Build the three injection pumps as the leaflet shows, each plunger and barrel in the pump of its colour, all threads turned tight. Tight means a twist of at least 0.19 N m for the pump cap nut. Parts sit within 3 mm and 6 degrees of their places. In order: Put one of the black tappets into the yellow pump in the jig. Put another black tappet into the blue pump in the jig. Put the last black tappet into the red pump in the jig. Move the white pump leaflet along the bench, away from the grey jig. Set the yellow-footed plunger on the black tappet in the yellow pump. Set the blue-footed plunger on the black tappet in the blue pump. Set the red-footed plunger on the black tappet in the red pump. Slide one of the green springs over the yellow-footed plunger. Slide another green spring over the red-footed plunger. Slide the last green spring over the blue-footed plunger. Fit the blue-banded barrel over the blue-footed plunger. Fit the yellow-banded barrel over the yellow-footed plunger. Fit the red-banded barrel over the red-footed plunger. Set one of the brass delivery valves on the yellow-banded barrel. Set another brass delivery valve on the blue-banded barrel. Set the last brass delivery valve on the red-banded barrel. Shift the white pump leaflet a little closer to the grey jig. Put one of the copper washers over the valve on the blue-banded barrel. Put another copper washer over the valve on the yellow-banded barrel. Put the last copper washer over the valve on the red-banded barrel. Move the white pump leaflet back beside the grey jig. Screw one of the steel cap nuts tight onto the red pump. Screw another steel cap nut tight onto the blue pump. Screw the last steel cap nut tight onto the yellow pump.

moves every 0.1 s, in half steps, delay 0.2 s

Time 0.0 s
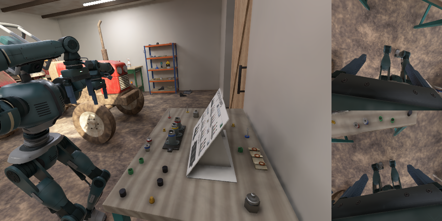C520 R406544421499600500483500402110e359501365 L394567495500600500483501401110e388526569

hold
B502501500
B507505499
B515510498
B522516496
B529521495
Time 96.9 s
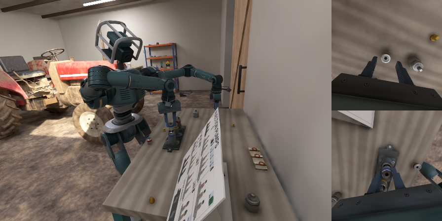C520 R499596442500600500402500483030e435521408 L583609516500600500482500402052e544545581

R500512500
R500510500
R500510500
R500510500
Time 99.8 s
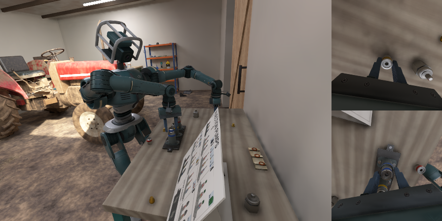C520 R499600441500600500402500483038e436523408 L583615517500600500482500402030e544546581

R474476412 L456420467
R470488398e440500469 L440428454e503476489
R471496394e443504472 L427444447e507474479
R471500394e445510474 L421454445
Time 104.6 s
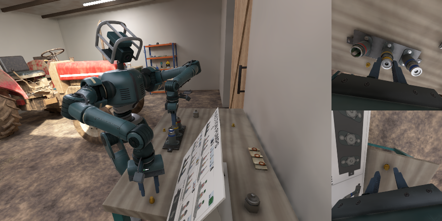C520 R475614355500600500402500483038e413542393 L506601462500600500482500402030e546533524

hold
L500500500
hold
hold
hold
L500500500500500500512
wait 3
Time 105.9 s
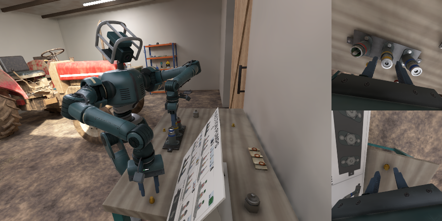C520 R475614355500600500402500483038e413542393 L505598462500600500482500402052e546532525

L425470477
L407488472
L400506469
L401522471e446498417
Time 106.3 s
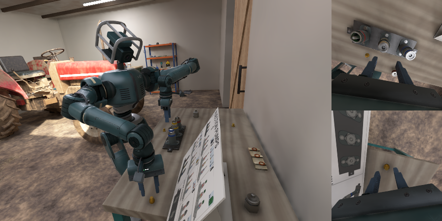C520 R475614355500600500402500483038e413542393 L491593457500600500481500402052e541528514

L406534474e446504424
L417550477
L439560482
L468556490501500502500
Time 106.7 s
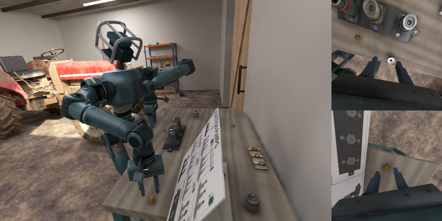C520 R475614355500600500402500483038e413542393 L470602451501600500481500402052e529530497

L489542497
L498520501
hold
hold
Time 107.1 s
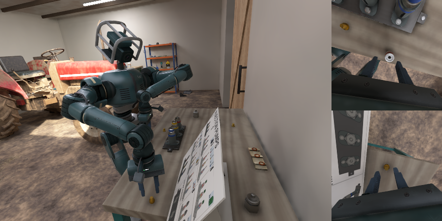C520 R475614355500600500402500483038e413542393 L467609450500600501482501402052e526535493

L502512493
L503524489
L503530489
L502528493
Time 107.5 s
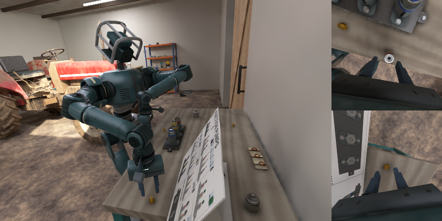C520 R475614355500600500402500483038e413542393 L468612448500600500481500402052e526537492

L501526496498500501500
L499522498
hold
L500504500
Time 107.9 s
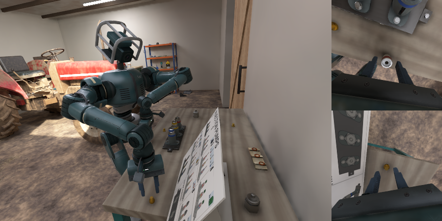C520 R475614355500600500402500483038e413542392 L468618448500600500481500402052e526540491

hold
L500500500500500500473
hold
hold
hold
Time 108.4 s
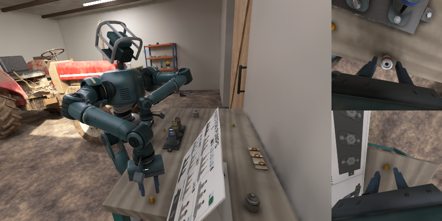C520 R475614355500600500402500483038e413542392 L468618448500600500481500402043e526540491

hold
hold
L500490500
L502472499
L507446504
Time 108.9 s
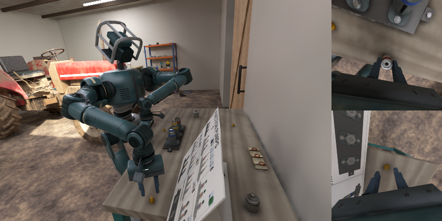C520 R475614355500600500402500483038e413542392 L468618448500600500481500402030e526540491

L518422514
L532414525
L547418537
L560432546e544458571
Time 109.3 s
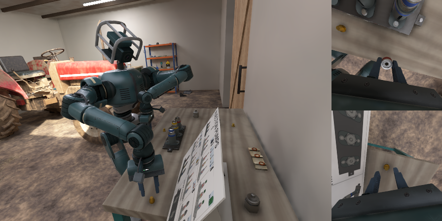C520 R475614355500600500402500483038e413542392 L470605450500600499481499402030e530532497

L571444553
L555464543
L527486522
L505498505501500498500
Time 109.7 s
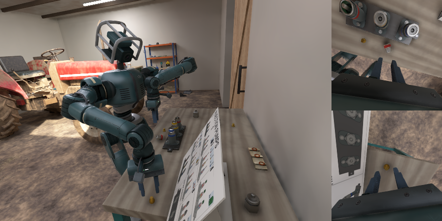C520 R475614355500600500402500483038e413542392 L484590461499600499481499402025e539525513

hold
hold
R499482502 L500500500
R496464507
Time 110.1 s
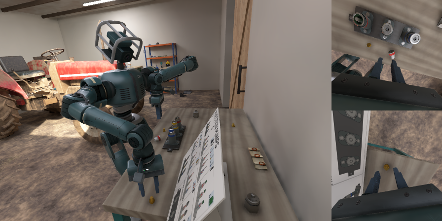C520 R475614355500600500402500483038e413542392 L485590461500600500481500402025e539525513

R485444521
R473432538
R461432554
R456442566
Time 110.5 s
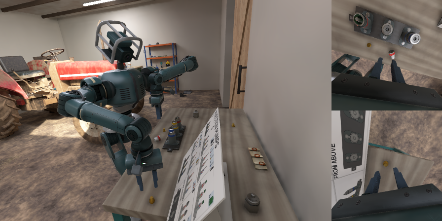C520 R472604360500600500402500483038e405536392 L485590461500600500481500402025e539525513

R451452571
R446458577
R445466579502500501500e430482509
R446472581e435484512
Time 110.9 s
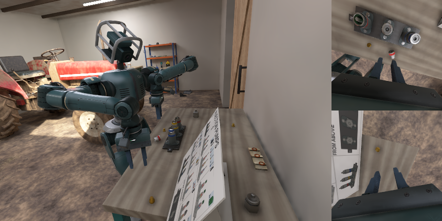C520 R462592374501600499402501483038e389530392 L485590461500600500481500402025e539525513

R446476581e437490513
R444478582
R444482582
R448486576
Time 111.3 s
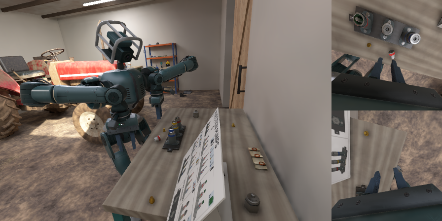C520 R450587391501600499402500482038e375527395 L485590461500600500481500402025e539525513

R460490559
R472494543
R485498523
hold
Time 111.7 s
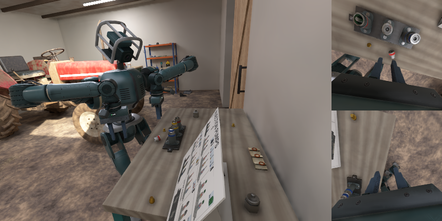C520 R442584403501600499402500482038e367529397 L485590461500600500481500402025e539525513

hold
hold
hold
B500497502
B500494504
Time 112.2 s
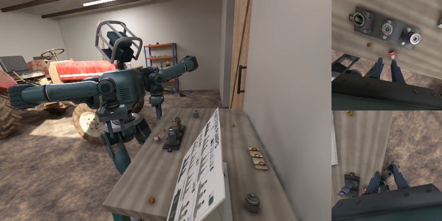C520 R440584405500600500402500483038e366529397 L485590461500600500481500402025e539525513

B500490507
B499487509
B499484511
B499482512
